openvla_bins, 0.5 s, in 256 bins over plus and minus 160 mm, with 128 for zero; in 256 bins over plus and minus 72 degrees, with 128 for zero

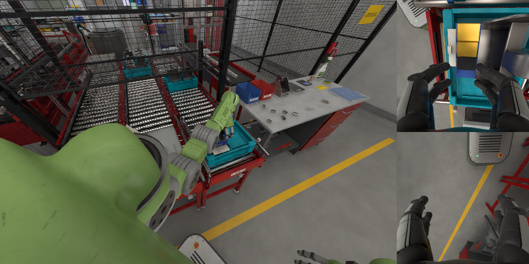R 434 509 460, 0 70 72, -73 -49 47, 126, tips 18 -74 147, 18 74 147, -18 74 147, -18 -74 147. L 174 14 875, 2 75 66, -37 -61 70, 48, tips 18 32 147, 18 -32 147, -18 -31 147, -18 32 147. Base. Head 43 46. Camera 883, 0 -70 -72

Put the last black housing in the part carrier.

128 128 128 128 128 128 255 128 128 128 128 128 128 128 128 128 128 128 128 79 132 95 126 119 116 98 128 128 128 128 128 128 128 128 128 128 128 128 128 128 128 128 128
